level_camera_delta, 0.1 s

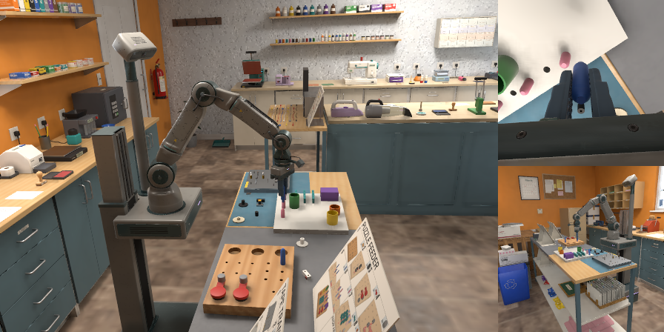R 112 661 1498, -1 100 0, -60 0 -80, 16. Base. Camera 814, -1 34 94, 100 4 0

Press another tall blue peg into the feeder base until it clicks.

R496501446500500500494 B500500500
